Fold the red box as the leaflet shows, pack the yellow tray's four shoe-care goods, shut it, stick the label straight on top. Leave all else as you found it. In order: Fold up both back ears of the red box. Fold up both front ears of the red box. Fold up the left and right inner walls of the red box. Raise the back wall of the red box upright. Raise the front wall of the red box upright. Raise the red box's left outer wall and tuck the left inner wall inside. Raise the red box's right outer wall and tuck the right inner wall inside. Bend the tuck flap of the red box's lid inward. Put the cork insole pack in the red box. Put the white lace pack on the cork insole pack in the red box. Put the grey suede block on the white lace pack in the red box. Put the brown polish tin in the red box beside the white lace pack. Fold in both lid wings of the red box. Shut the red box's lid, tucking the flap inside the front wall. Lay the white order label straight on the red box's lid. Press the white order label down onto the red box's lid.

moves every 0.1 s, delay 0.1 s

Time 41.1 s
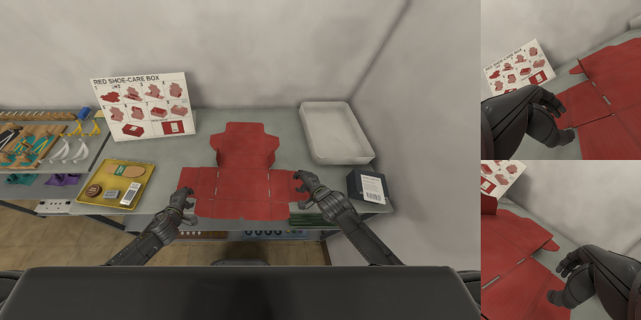C556 R558658326481594529502471596030t513518604i518561605m504560605r489561602l477563592e597613224 L452668315520593531520527406030t513482605i518439605m503439606r490439602l477437592e405612221 E500556

R504533461499512504500e465505457
R502528469500506502500e474502467
Re485501482
hold
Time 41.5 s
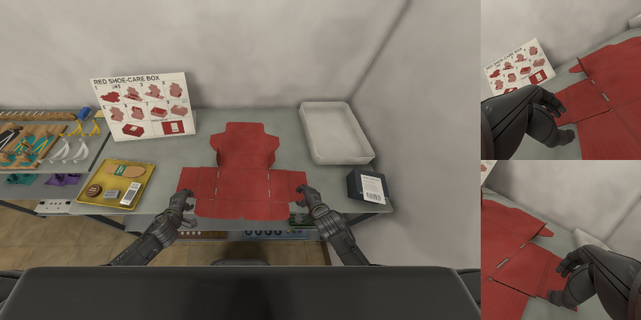C556 R560666317480593531519473594030t513518604i518561605m504561605r489561602l477563592e586615210 L452669314520593531520527406030t513482605i518439605m503439606r490439602l477437592e405612221 E500556

hold
hold
hold
hold
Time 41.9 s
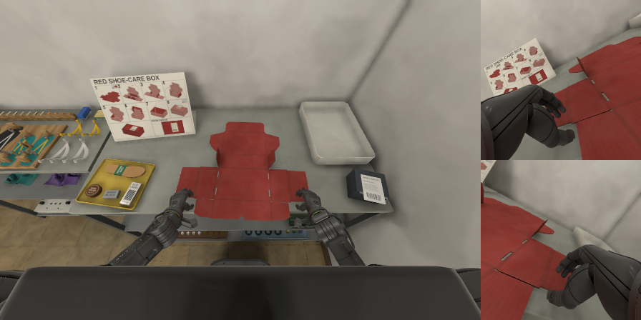C556 R560669314480593531520473594030t513518604i518561605m504561605r489561602l477563592e585615209 L452669314520593531520527406030t513482605i518439605m503439606r490439602l477437592e405612221 E500556

R495509497500503500500 L498509506501503500500
R491517494500505500500 L496517511501505500500
R488519494 L497519511
R489514497 L501514506
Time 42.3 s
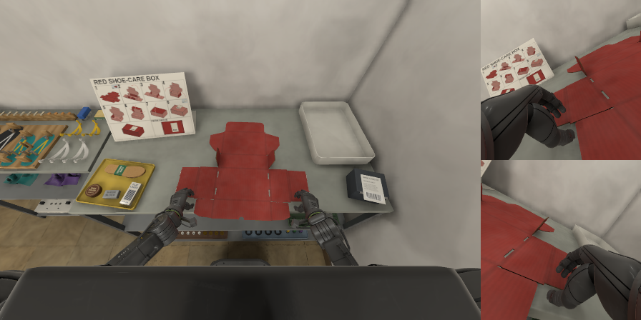C556 R558672313481593532523473593030t513518604i518561605m504561605r489561602l477563592e581617208 L451672317521593531517528405030t513482605i518439605m503439606r490439602l477437592e405612222 E500556

R489507499 L507507501
R488501500 L512501499
R490492499 L512492499t500501500
R491483500 L510483499
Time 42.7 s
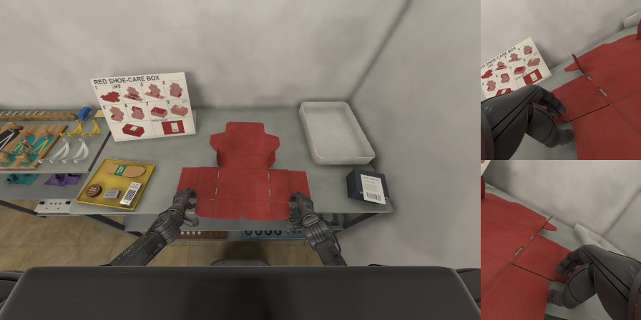C556 R555674313482593532524473593029t510519604i518561605m504561605r489561602l477563592e575619207 L453674318521593531516528405028t510480604i518439605m503439606r490439602l477437592e407614224 E500556

R490474500500500501500t504499501 L510474499500501499500t505502501
R486469500501499503500t507498501 L513469498500502497500t507502501
R480468500502497506500t509498501e510496500 L519468498501503495500t510503501e489494506
R475470501502495508500t512497501 L526470498501505492500t511503501e492496507
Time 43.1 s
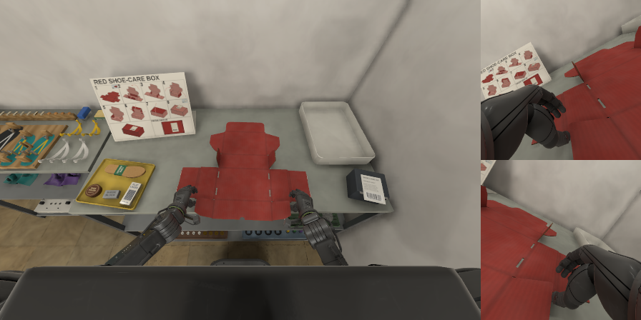C556 R552666313481593532524473593028t505520603i518561605m504561605r489561602l477563592e575618206 L456666317523593531515528405028t506480604i518439605m503439606r490439602l477437592e406613224 E500556

R469476502502494510500t514497502 L532475499501506490500t513504501e498500507
R464483503502493511500t516496502 L537482499501506489500t514505501e505505506
R461491503502493511500t517495502 L539491500501506489500t515507502
R460501505502494511500t516494502 L540501501501506490500t513508502
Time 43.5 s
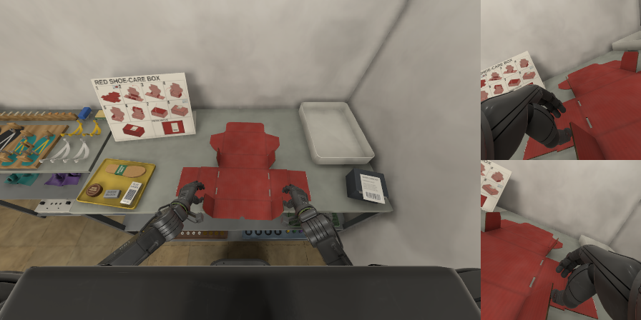C556 R542657314470589533520472594026t512522604i518561605m504561605r489561602l477563592e579617209 L466657318533589530511528405025t514477603i518439605m503439606r490439602l477437592e403612228 E500556

R462509505502494510500t507493501 L537508502501506490500t505509502
R465513503502494510500t502494501 L534512500501506490500t501508501
R470520500502495508500t499496500 L530519498501505492500t497505501
R476526499t498497500 L525525497t495503500
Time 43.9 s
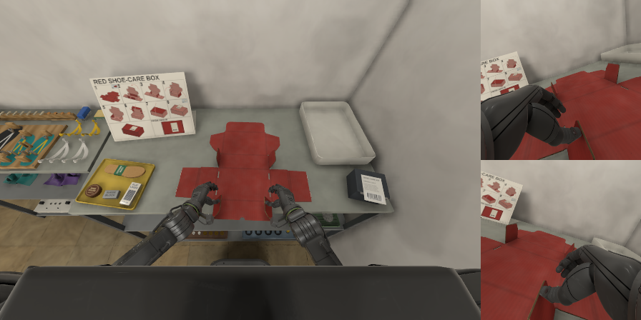C556 R531659314459586532517473595031t524516605i518561605m504561605r489561602l477563592e576619209 L477659316544585528508527404033t522484605i518439605m503439606r490439602l477437592e409616227 E500556

R484528499500501499500t496498500 L517528498500500501500t494501500
R490527500499504494500t494499500 L511527499500496506500
R494521500498505491500t493500500 L506521499499495508500t495499500
R498513499499505492500t493501500 L502513499499495508500t495498500
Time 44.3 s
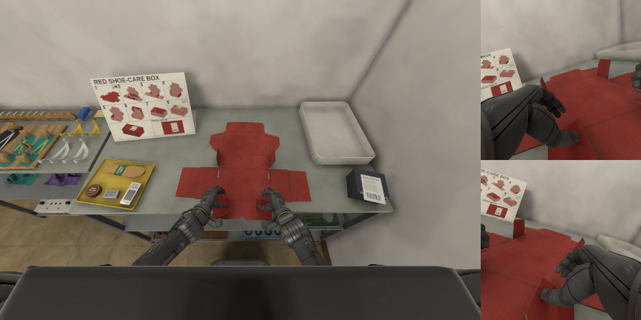C556 R524668314457585532517473595034t521514605i518561605m504561605r489561602l477563592e568622211 L484668316545585528508528404034t517486605i518439605m503439606r490439602l477437592e417620227 E500556

R505493499499502496500t492502500 L495492499500498504500t495497499
R512471499500500500500t493503500 L488471500500500500500t496497499e476490505
R521455499500500500500t494502500 L480455501500500500500e463484507
R528451499500501498500t497502500 L473451502500498502500e460481508
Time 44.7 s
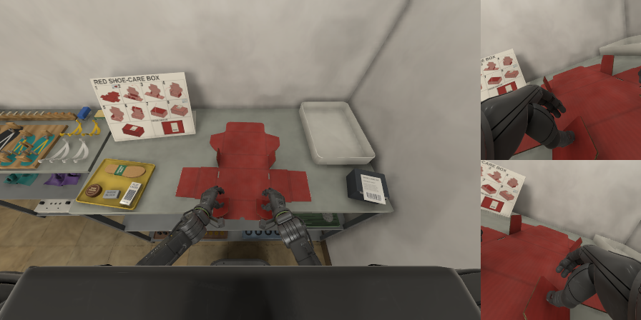C556 R526666314463587532519473594031t511517605i518561605m504561605r489561602l477563592e564622209 L482666316540587529509528404031t511483604i518439605m503439606r490439602l477437592e419621226 E500556

R538463502499503496500t501501500 L462464505499496505500t501499500e464481506
R548479506498505494500t503500500 L452480510499495506500e466480507
R555493510498505493500t503500500 L446493514498495507500
R558499513497505493500 L443499518498495508500t501500500
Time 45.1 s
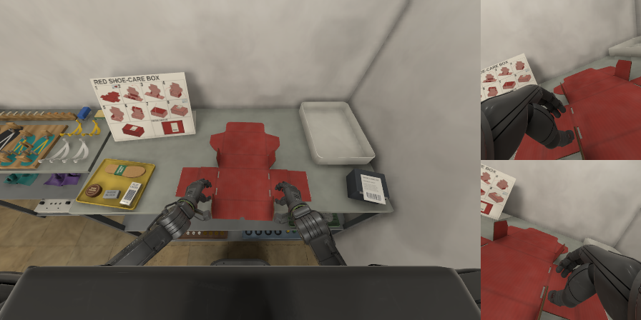C556 R537655315467589532520473594030t511518605i518561605m504561605r489561602l477563592e574619209 L472655318535589530512527404030t512482604i518439605m503439606r490439602l477437592e407615228 E500556

R558503517497504493500 L444503521497496508500
R557506520497503492500 L446507525497498508500
R554510525497501492500 L449510529497500508500
R551514529496499493500 L452514533497501507500
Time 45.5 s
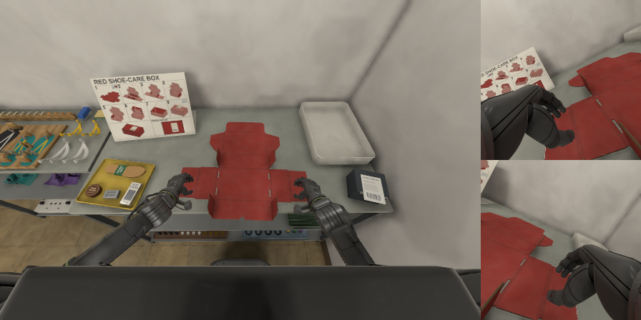C556 R558656320477593530522475594030t512518605i518561605m504561605r489561602l477563592e585617213 L451656325525593528513525404030t512482604i518439605m503439606r490439602l477437592e397608232 E500556

R548517533496497493500e537487539 L454516536497503507500
R547519533496497494500 L457520537497503507500
R544525530496497494500 L460525533497503506500
R539529524497497495500 L465529527497503505500
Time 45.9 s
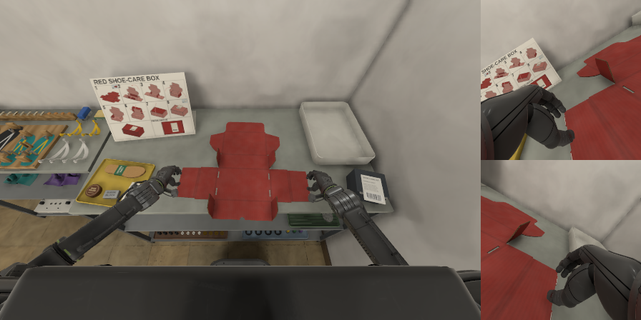C556 R574662330483595525518478596030t512518605i518561605m504561605r489561602l477563592e597613224 L436662337519595524508523403030t512482604i518439605m503439606r490439602l477437592e392603242 E500556

R526524514 L476523517
R514513506 L487513508
hold
hold
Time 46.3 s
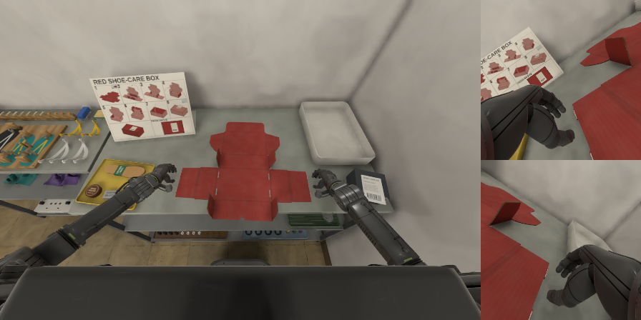C556 R582669335486596523515479597030t512518605i518561605m504561605r489561602l477563592e602611232 L428669343516596521505521402030t512482604i518439605m503439606r490439602l477437592e392602248 E500556

hold
hold
hold
hold
L501499499
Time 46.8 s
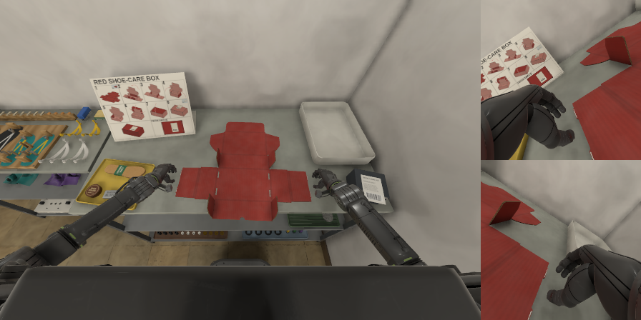C556 R582669335486596523515479597030t512518605i518561605m504561605r489561602l477563592e602611233 L428669343516596521505521402030t512482604i518439605m503439606r490439602l477437592e393602249 E500556

hold
hold
R500509500 L502509498
R501517500 L503517498
R499519500 L505519498
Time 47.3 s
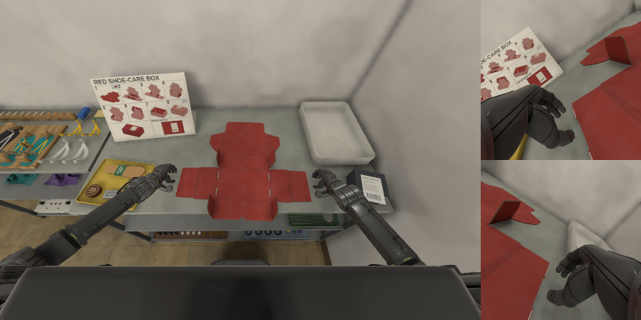C556 R582671335486596523515479597030t512518605i518561605m504561605r489561602l477563592e601611233 L428670343516596521505521402030t512482604i518439605m503439606r490439602l477437592e393602249 E500556

R496513500 L506513499
R492507499 L509507498
R488500499 L512501498
R488490499 L512489498
